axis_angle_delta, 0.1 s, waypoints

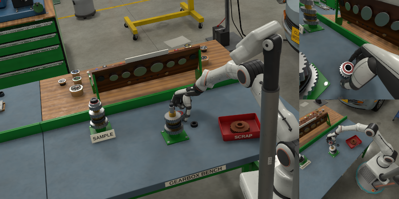R 733 370 26, -18 29 -94, 85 53 0, 54, tips 21 14 177, 21 118 178, 9 62 106, -14 58 93, -30 55 84. Base. Camera -1033 524 1249, 85 0 -53, -8 -99 -12

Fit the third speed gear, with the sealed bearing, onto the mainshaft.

position: 0.1 0.0 -0.3; rotation: 0.36 -0.91 -0.20 0.2; gripper: 5.4; thumb: 0.0 -0.1 0.0; index: 0.0 0.0 0.0; middle: 0.0 0.0 0.0; ring: 0.0 0.0 -0.1; little: -0.1 0.1 -0.1
base: 0.0 0.0 0.0
